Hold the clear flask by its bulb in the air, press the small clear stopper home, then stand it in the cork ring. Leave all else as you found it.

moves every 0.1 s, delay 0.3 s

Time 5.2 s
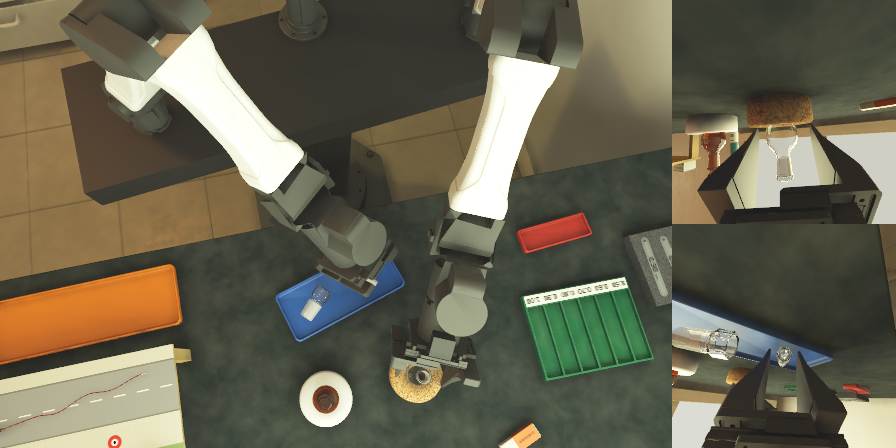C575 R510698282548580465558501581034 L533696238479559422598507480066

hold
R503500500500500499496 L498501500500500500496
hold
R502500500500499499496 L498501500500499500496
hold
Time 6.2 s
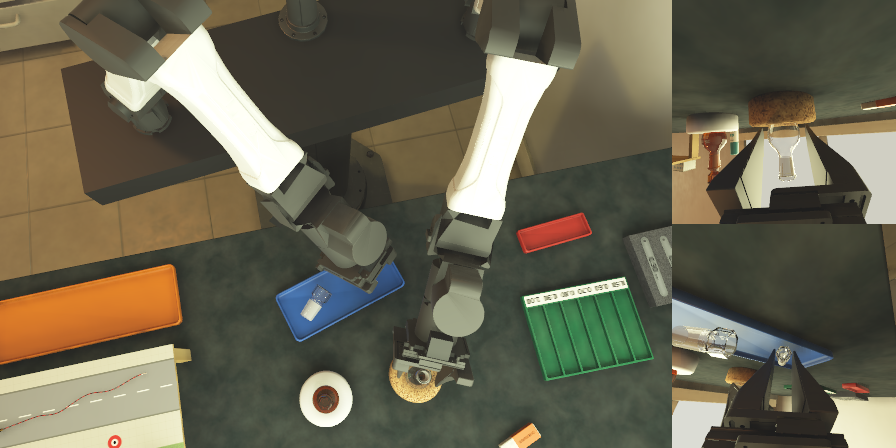C575 R510698282549580465558501582022 L532695238480558421598508480054

hold
R501501500500500500496 L499500499500500500496
hold
L499502500500500500496
hold
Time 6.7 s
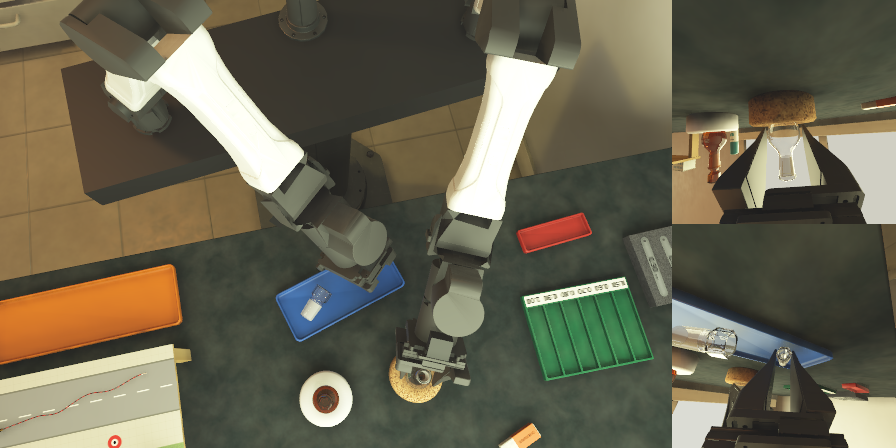C575 R510698281549580465558501581019 L532696238479558422598508480046

L497502501500501500496
hold
L498502501500500500496
R501498500 L499502500
R500495500
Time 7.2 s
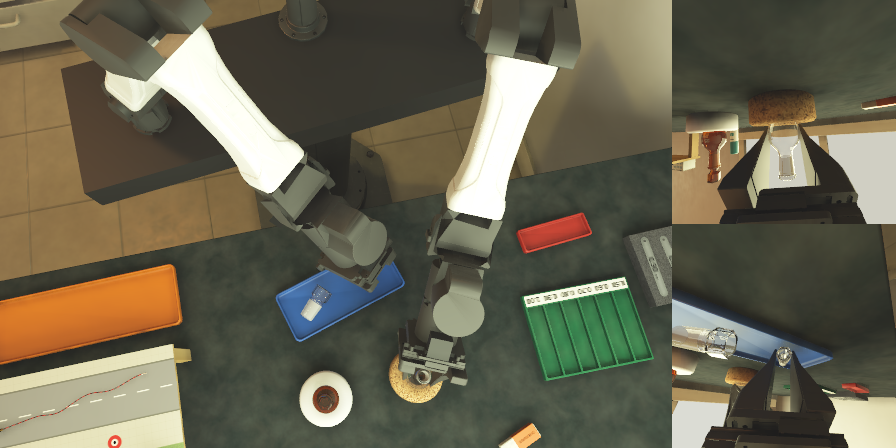C575 R510698282549580465558501581019 L532695238480558421598507480038

R499489499502502499500
R499480498505505498500
R500470495509509497500 L499499500
R501462493513512496500 L498495500
R500460492517515495500 L499488500499502500500
R497463493521518495500 L502480500499504500500
R496466493524520495500 L499471502498509499500
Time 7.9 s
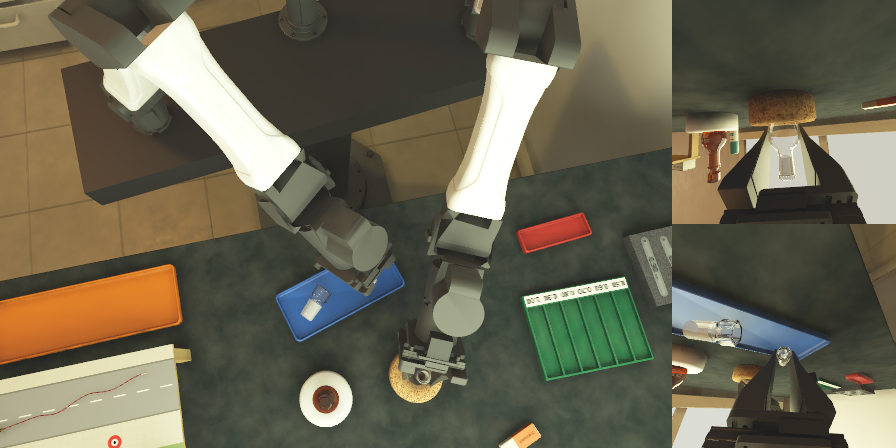C575 R509691281547583469564492576019 L532695238480558421598508480038

R496467492524520495500 L497465503497514499500
R497469491524520495500 L494465505497519499500
R497472491524520496500 L491469509496523499500
R497474489525521496500 L488475515496527498500
R496476489524521496500 L485480520496530498500
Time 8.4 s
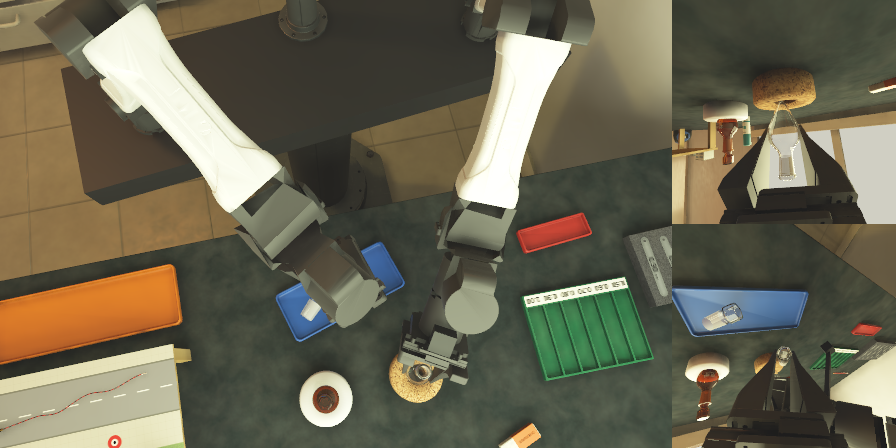C575 R508674277547587485582463545019 L531687240469558425594506466038

R495477488524521496500 L481484525497531498500
R495478489524520496500 L479486527497531499500
R496480488525520496500 L482486524496527499500
R495483488525521496500 L486487519496522499500
R496485486525521496500 L489489513497516499500
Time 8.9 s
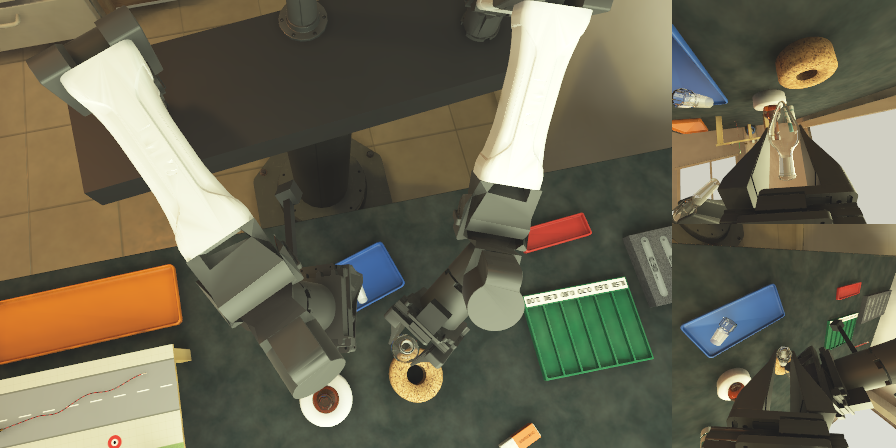C575 R506662272551586502586449501019 L525680249442558443571502430038

R496486486525521497500 L490490508497512500500
R497488485525521497500 L492492504
R496490485525521497500 L495494502498503501500
R496493485525520497500
R496496486525520497500
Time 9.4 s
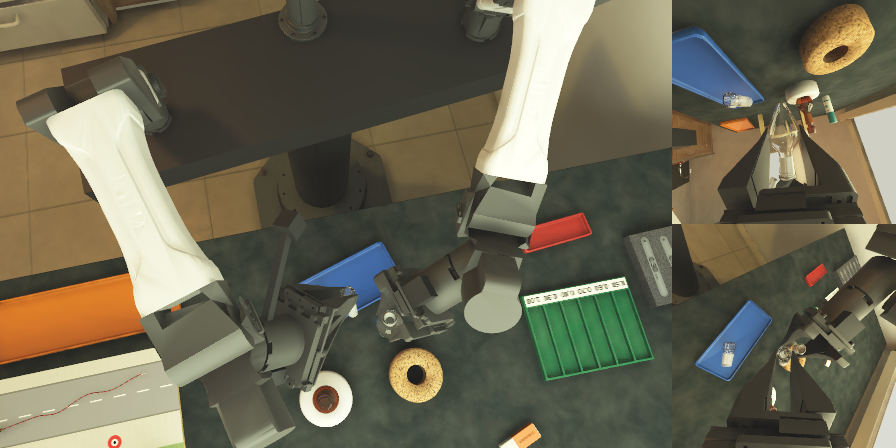C575 R504654266560578517574454452019 L519678258427558464543499410038

R499497488522517497500
R504497491518514497500
R510500495512510497500
R514503501508506498500
R512504503505503499500
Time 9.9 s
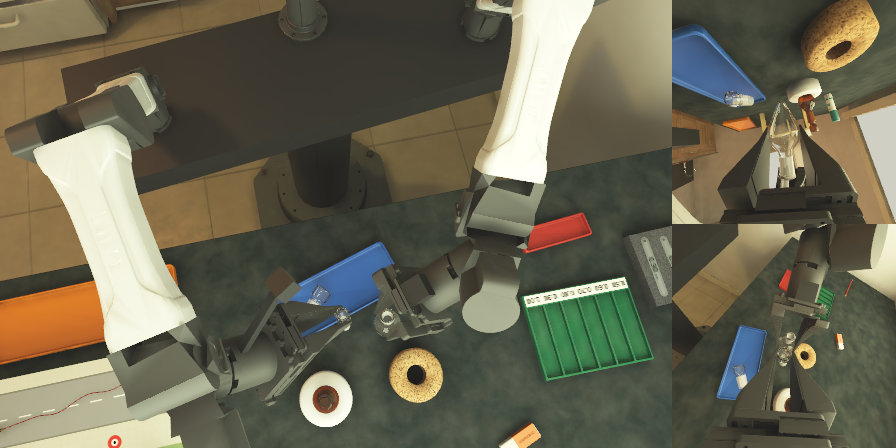C575 R503650259571566525548480415019 L518678258426557465541498409038

R511500504
R507498503
hold
hold
R502497501
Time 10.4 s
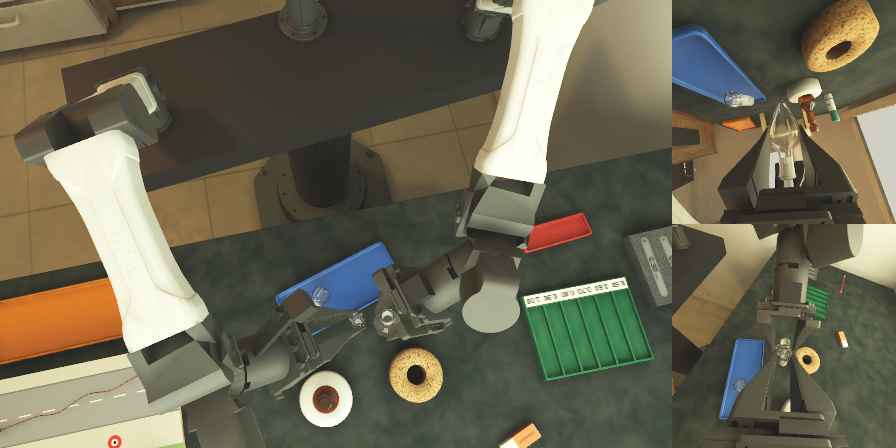C575 R508652259574562526541488409019 L518677258426557465541498409038

hold
R503496502
R506496503
R511496505500501498500
R516497506500502498500
R517498507500502498500
R515499506500502499500
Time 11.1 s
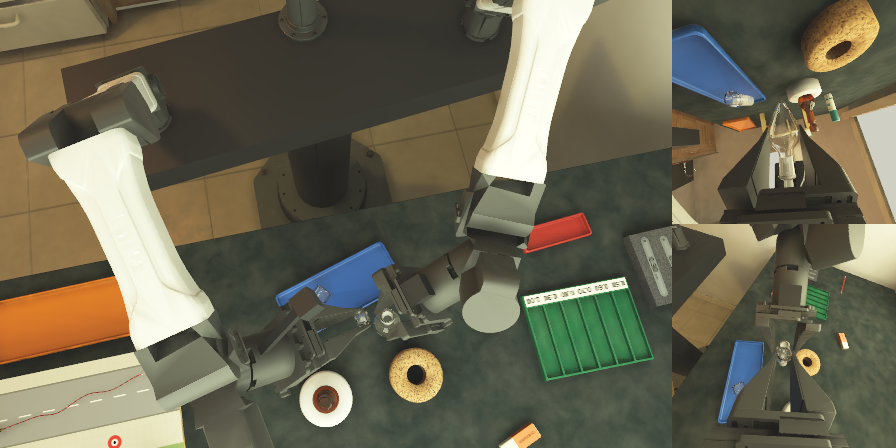C575 R509652260574562526541489409018 L518678258426557465541498409038

R510500504
R506500502
R503499501
hold
hold
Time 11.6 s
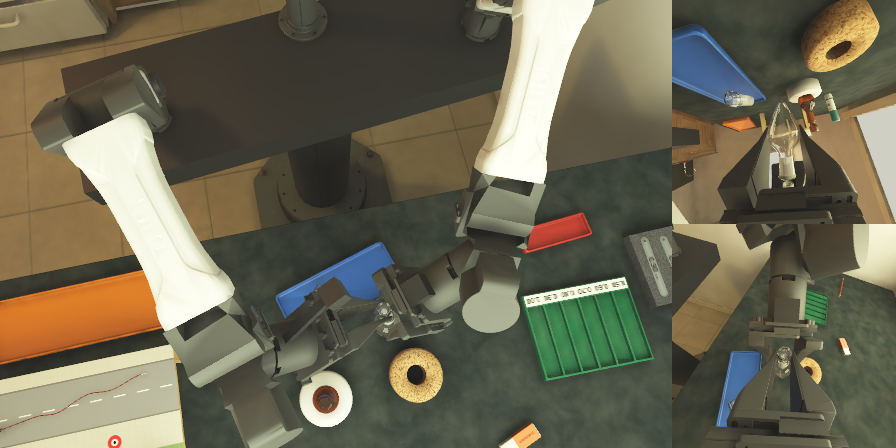C575 R516653262576560524538489408018 L518678258426557465541498409038

R501499502
R501500502
R502501501499501500500
R502502501
R502504501
R502507500
R501508499500500500500
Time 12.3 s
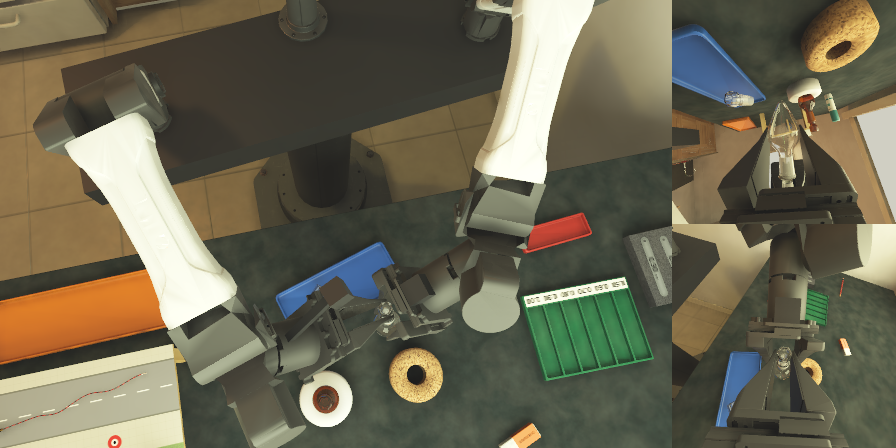C575 R517653262576560524537489408018 L518678258426557465541498409038

R501511500
R502514500
R502515499 L497496500499501500500
R502514499
R501511499 L498494499
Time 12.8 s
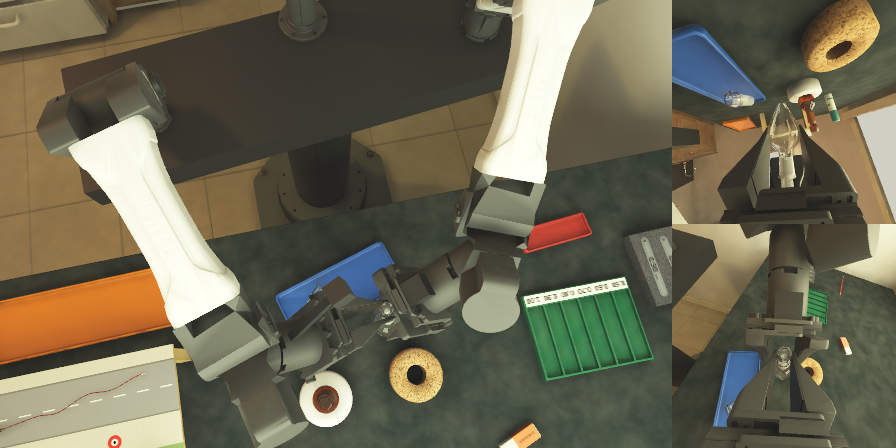C575 R517656262577560523537488408018 L518678259426557465541498409038

R498512499500500503500 L497489497497501502500
R497515499500501505500 L494483495495502503500
R497521499501501507500 L490477493493503504500
R496526499501501509500 L489471492491503505500
R495529499501502509500 L490468490490503505500
R492530498501502510500 L490465490490504506500
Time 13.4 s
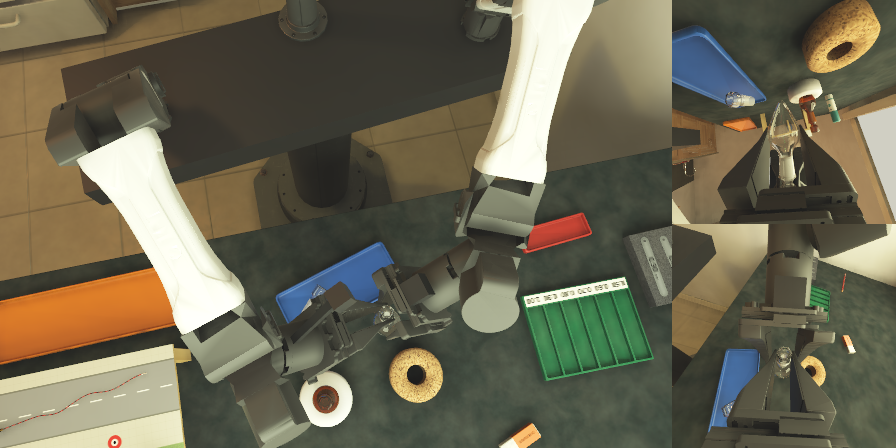C575 R517660261576560523537489408018 L518677259426558465542499409038

hold
R495529500501502509500 L489465490
R497521499501501506500 L491474492492503504500
R497514498500501504500 L495483493494501502500
R500509500500500503500 L497488494496501502500
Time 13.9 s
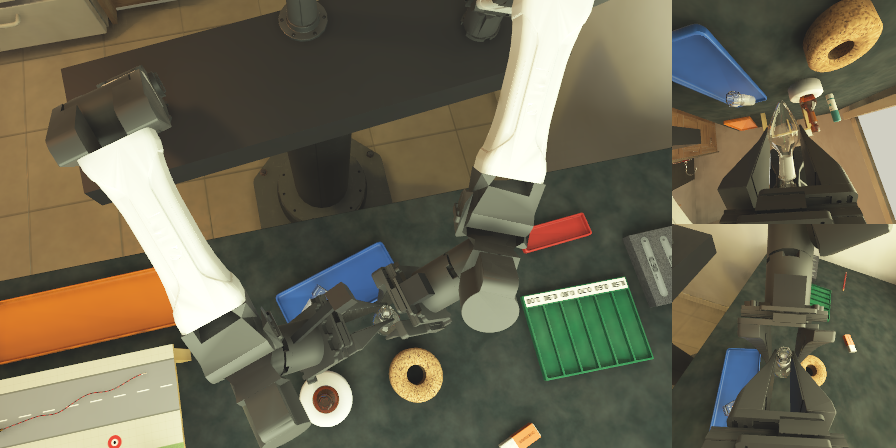C575 R517661261576561523537490408018 L518677259425557466541499409038

R499506498499501502500 L499492495497500501500
R499505498499501501500 L497493497
hold
hold
hold
R500502500500500501510 L499496498499500501500
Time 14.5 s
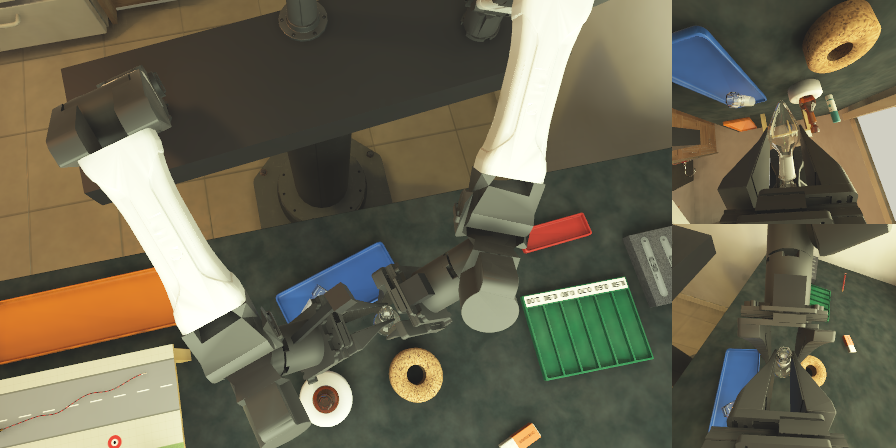C575 R517660262577560523537489408018 L519678259426558465542499409038

R501499500500500500508 L500499499500500500500
R497497497 L498499500
R493496495499501500500 L500499499
R488496495 L504498496499497500500
R480497494498502501500 L504498494499495501500
R471495493495506502500 L507498491500490501500
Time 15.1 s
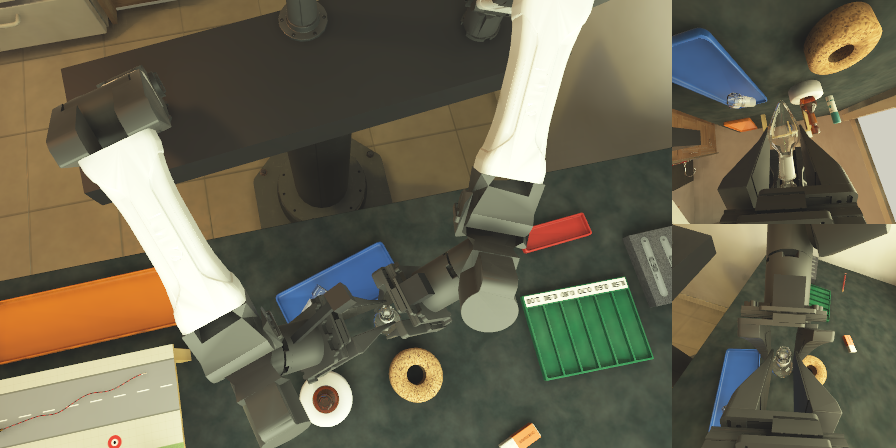C575 R517661262577560524537489408026 L518678259426558466542499409038

R464491494492509502500 L510496487500486501500
R459489495489513503500 L513492482499481502500
R458490496486516504500 L514489478499478502500
R457492497484518504500 L512489476499477502500
R458494497484519504500 L509490474499476502500
